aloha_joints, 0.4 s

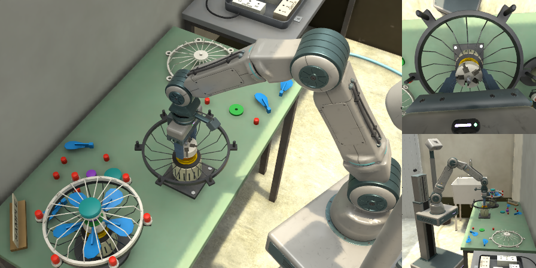R joints -36 24 -6 105 3 51 4, 474 250 147, 0 0 -100, -42 91 0, 59. Torso joints 481. Base. Camera -208 715 1199, 51 -38 -77, -61 -80 0
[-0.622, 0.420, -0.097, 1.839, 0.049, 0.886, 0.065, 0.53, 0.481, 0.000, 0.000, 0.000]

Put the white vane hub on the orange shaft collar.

[-0.619, 0.417, -0.095, 1.849, 0.052, 0.871, 0.061, 0.63, 0.481, 0.000, 0.000, 0.000]
